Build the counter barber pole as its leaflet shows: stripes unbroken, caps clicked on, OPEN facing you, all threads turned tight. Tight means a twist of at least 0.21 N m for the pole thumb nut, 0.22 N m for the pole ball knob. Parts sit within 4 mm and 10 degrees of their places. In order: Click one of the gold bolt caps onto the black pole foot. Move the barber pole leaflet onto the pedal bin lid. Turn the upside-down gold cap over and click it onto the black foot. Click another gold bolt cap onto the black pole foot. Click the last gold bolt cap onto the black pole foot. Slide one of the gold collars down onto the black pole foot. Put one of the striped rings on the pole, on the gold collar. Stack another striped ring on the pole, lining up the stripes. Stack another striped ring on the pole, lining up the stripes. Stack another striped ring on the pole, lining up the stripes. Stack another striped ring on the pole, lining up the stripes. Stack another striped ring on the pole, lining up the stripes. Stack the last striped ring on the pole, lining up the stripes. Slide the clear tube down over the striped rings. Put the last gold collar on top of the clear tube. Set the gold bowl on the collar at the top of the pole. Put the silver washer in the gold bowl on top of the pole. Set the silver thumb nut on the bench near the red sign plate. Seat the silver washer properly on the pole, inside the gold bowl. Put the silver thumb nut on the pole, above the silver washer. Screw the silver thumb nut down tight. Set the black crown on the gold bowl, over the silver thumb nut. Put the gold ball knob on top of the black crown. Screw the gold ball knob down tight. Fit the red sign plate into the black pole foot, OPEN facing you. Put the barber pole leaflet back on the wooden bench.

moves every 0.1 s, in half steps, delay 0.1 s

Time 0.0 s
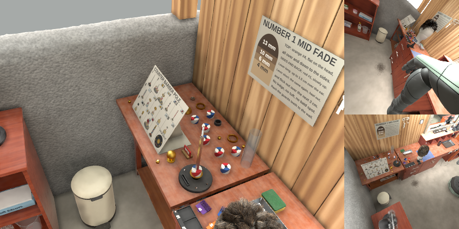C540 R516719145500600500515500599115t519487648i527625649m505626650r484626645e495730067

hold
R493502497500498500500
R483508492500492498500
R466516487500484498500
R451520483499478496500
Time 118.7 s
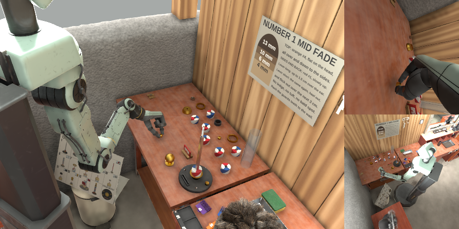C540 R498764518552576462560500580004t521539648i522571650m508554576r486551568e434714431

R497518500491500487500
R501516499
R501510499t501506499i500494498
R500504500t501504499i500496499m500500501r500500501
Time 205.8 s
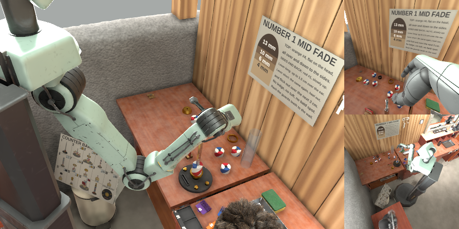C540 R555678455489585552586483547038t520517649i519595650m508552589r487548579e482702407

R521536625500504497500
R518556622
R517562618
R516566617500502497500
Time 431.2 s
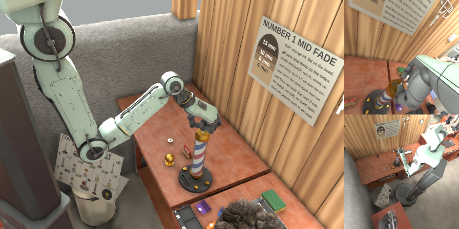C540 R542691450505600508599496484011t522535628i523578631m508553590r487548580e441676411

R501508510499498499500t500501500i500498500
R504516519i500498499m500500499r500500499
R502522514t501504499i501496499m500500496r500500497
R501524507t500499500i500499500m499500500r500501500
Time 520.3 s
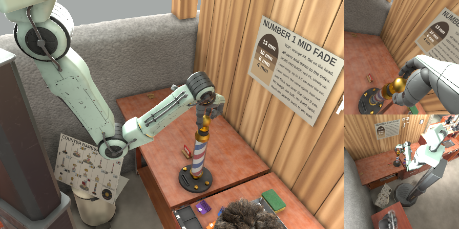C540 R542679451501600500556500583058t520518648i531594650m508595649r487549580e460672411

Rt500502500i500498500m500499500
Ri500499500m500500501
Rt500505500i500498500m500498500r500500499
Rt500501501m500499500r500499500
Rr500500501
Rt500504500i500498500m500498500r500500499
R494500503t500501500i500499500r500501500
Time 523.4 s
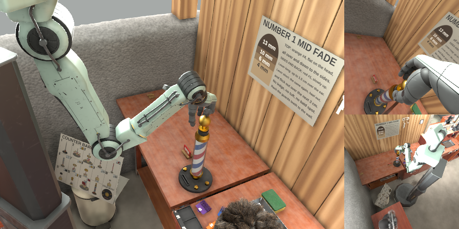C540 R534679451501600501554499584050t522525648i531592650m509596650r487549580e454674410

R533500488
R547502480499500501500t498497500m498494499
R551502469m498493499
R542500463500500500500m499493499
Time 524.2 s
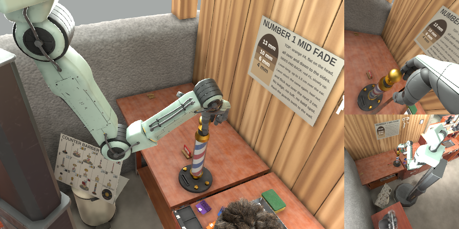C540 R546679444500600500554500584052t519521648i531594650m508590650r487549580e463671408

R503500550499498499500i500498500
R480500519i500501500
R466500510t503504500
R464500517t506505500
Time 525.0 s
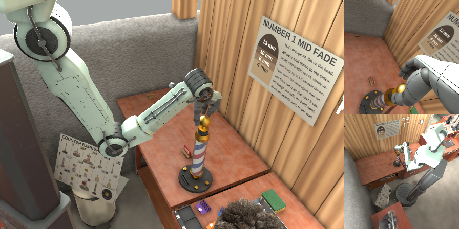C540 R539679456501600500553500585054t522519649i530591649m508592650r487549580e460672412

R472500464t499502500
R506498483t497497500
R533500488
R549502482m499493499
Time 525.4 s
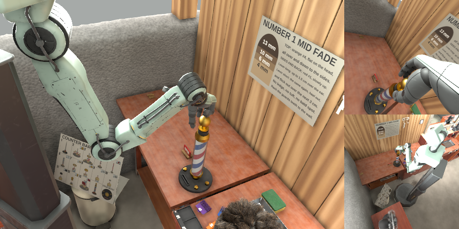C540 R536679450501600500552500586053t520522649i530591649m509597650r487549580e457673410

R549500471500500500500m499492499
R542498463m500493499
R527496467i500497500m500498500
R515498478500500500500m500502500
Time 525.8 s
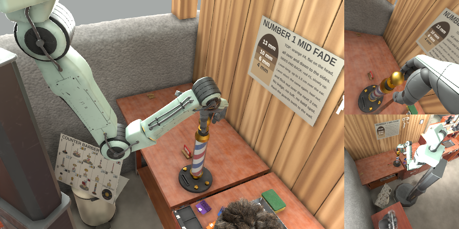C540 R545680445500600500551500586052t520521649i531596650m508589649r487549580e462671409

R516498523i500493500
R518498563i499493500
R500500550i500498500
R477500519i500501500
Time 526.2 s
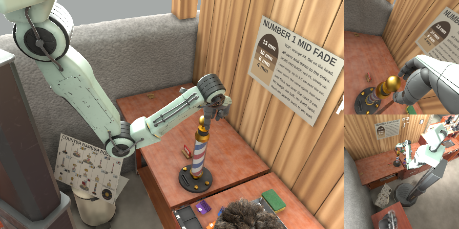C540 R548679452500600499551501586054t516518649i531590650m508591649r487549580e466670411

R466500510501498499500i500502500
R464500517t506505500
R472502529t507506500
R478502529t506508500
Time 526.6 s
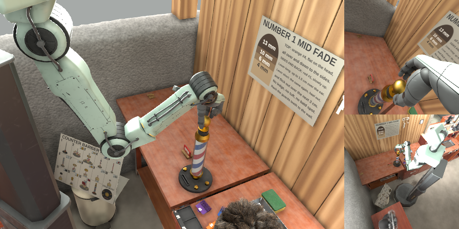C540 R541679453501600500550500586057t517515649i531591650m508591649r487549580e462671411

R465502495t504510499
R452502460t502510499
R473500462t499502500
R508498485501498501500t498497500
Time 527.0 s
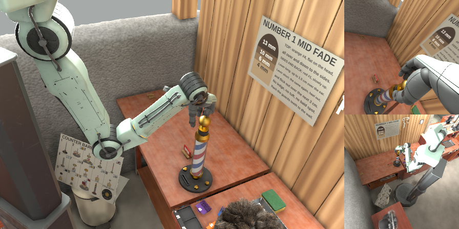C540 R534680451501600500550499586049t522525648i531592650m508594650r487549580e455673410

R534500490t497496500
R549502482t498497500m499494499
R552500471m499493499
R544498468m500493499
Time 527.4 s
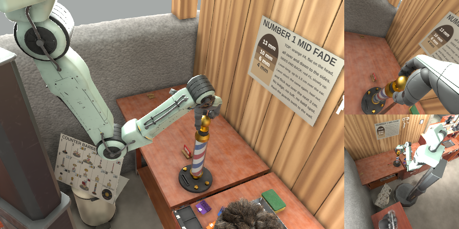C540 R542680448500600500549500587053t520521648i531594650m508592650r487549580e461671409

R527496467499500499500m500498500
R513496479i499495499m500501500
R515498525i499493499m500502500
R516498564i500493499
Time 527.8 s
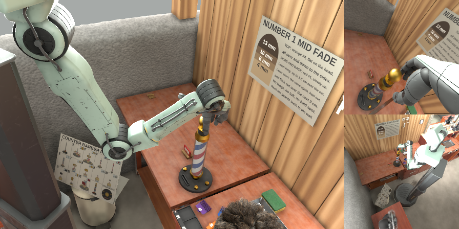C540 R546680444500600500549500587052t519520648i531594650m508590649r487549580e465670408

R500498550i500498500
R478502518501498499500i500501500
R466502510
R464500514t506505500
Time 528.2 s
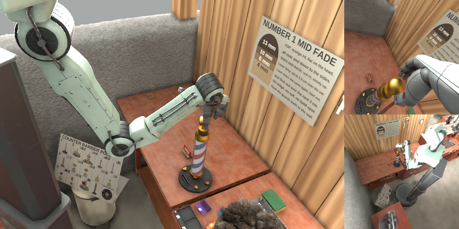C540 R545680452500600500548500587055t515517648i530591649m508591649r487549580e465670411

R477500513t506507500
R493502510t506508500
Rt504509500
Rt503510500
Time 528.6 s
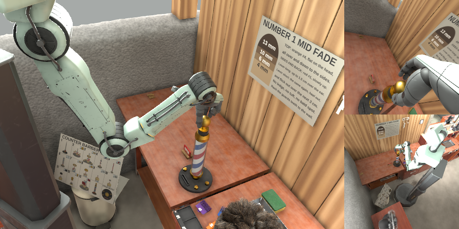C540 R541680454501600500548500588056t521515649i530591649m508591649r487549580e461671411

Rt501511500
R500502511t500511500
R492502527t500511499
R477502513t499512499
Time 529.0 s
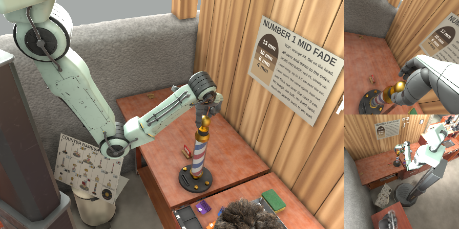C540 R540679455500600500549500587055t522517649i530591649m508591649r487549580e461671412

R456502473500498500500t498513499
R462502456t498508499
R492500474t498497500
R522500491t499493500m500498500
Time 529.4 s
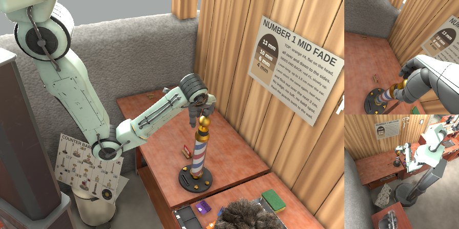C540 R534680451501600501548499588046t520528648i530591649m509596650r487549580e455673410

R543500487t499493500m499495499
R550500478m499494499
R548500469500500500500t500498500m499493499
R537498466i500499500
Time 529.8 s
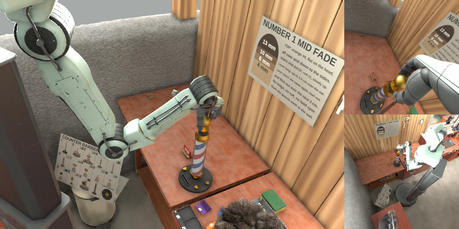C540 R542680448500600500547500588052t519522648i531594650m508592650r487549580e461672409

R522498468i500496500m500500501
R513498499i500494500m500502500
R515498549m500502500
R506500562499498499500i500495500
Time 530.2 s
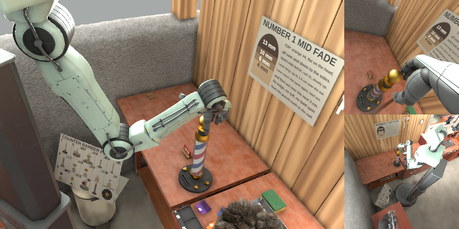C540 R547680446500600501547500588051t519521648i531592650m508591650r487549580e465670408

R485500533i499500500
R470500509i500501500
R463500510i500502500
R467500520t506506500
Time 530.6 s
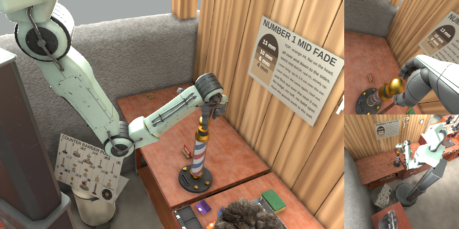C540 R543680452501600500547500588056t515516648i531591650m508592650r487549580e463671411

R475502532501498501500t507507500
R473502515t506509500
R457502472t503510500
R461502455t500506500
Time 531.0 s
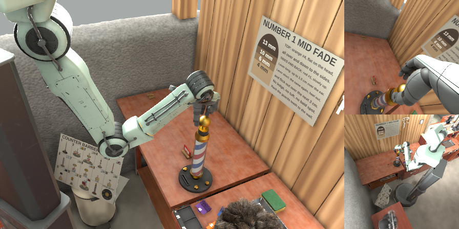C540 R537680455500600500546500589051t522521649i531591650m508592650r487549580e460672412

R491498473t498499500
R522498491t497497500
R544500489499500501500m500494499
R553502481m499493499
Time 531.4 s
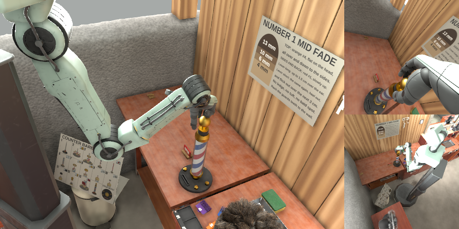C540 R538680450500600500545500589053t520522649i531591650m509596651r487549580e459672410

R549500471500500500500t499499500m499493499
R537498466
R521496470m500501500
R513496502i499495500
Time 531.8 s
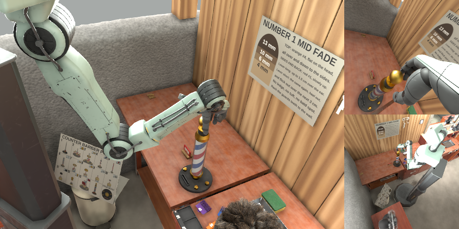C540 R546680444500600500545500589052t519521649i531596650m508590650r487549580e465670409

R515498551499498499500i499493499
R506500562
R486500532i501500500
R470500509t501501500i501502500
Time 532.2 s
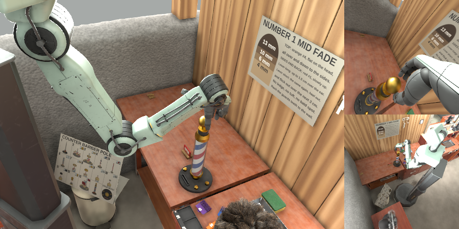C540 R548680452500600499544501590054t516517649i530590649m508591650r487549580e468669411

R461500509503500500500t505504500
R464500520t506506500i500501500
R475500532t507507500
R471502513500498500500t505509500
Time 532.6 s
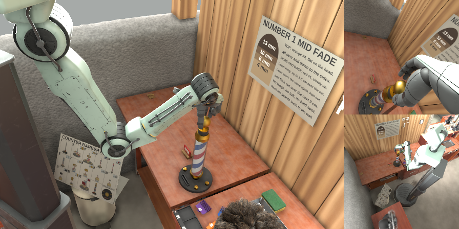C540 R540680455500600500544500590058t520514649i531592650m508591650r487549580e462671412

R457502469t503511499
R462502453t500506499
R492498474t498499500
R522498491t497497500
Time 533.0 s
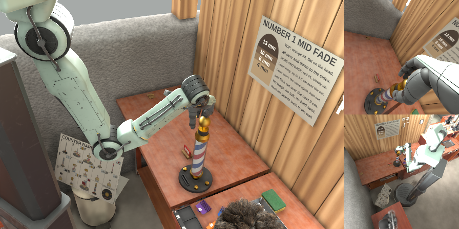C540 R534680450501600501543499590050t522524648i531592650m509596651r487549580e456673409

R543500490t498497500
R553500481t499498500m499494498
R552498471500500500500m499493498
R538498467
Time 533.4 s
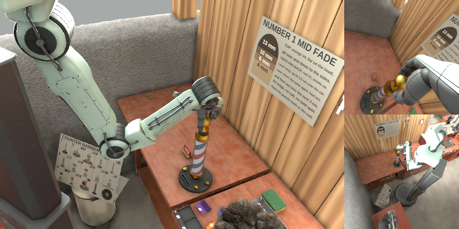C540 R544681447500600500543500590053t520521648i532595650m508591649r487549580e464671409

R522498471i499496500m500500501
R513498502i499494500m500502501
R512498551i499493500
R503500562500498500500i499495499
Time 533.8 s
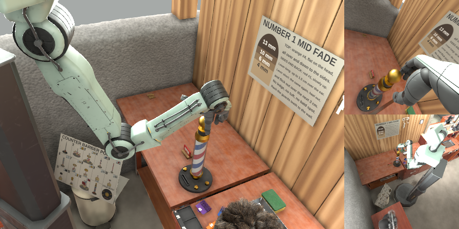C540 R548680448500600500543500590051t520521648i531591650m508591650r487549580e468669410

R486500532i500499500
R470500509i500502500
R461500509
R465500519t506506501
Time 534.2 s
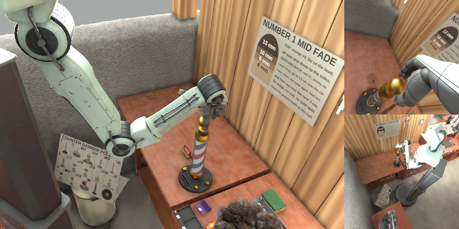C540 R544680452500600500542500591056t515516648i530591650m508591650r487549580e466670411

R473500530t506507501
R471502513500498500500t505509500
R457502469t503511499
R463500452t500506499
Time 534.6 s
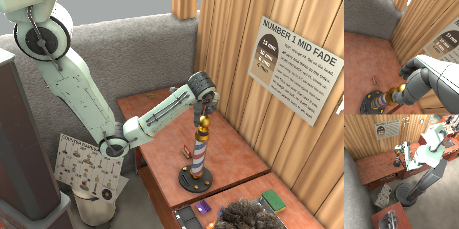C540 R537680455501600500541500591051t522521649i530592650m508591650r487549580e461672411

R492498474t498499500
R523500492t498497500
R544500492t498496500m500494499
R554500482500500500500t499498500
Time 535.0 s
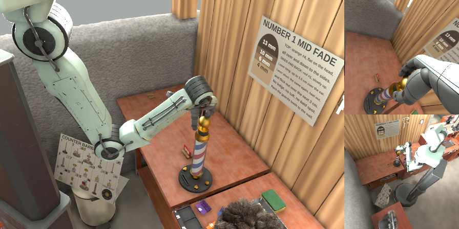C540 R536681450500600500541500591053t520522649i530592650m509596651r487549580e458672409

R552500474m499493499
R538498470i500499500
R522496471499500499500m499500500
R514498500i500495500m500502500
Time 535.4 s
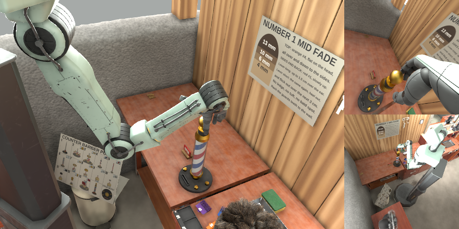C540 R547681444500600500540500592053t520521649i531596650m508589650r487549580e467670408

R512498551i500493499
R502498564500498500500
R483500532i499500500
R470500506i500502500
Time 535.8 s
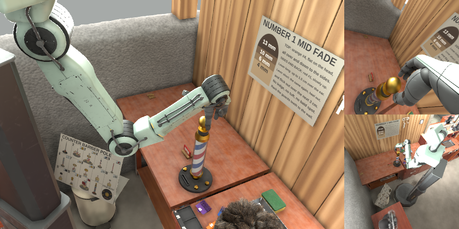C540 R547681452500600499539500592054t515517648i531590650m508591650r487549580e468669411

R463500507
R465500519t506505500
R472500529t507507500
R470500512t507509500
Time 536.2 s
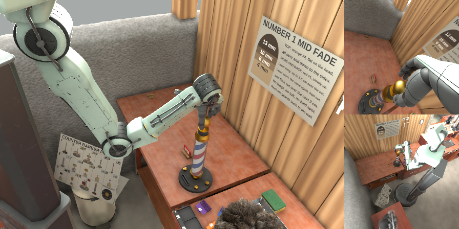C540 R540680455500600500539500592059t518513649i531591649m508591650r487549580e463671412

R456500470t505512500
R463500452500498500500
R492500474t498500500
R523500492t497497500
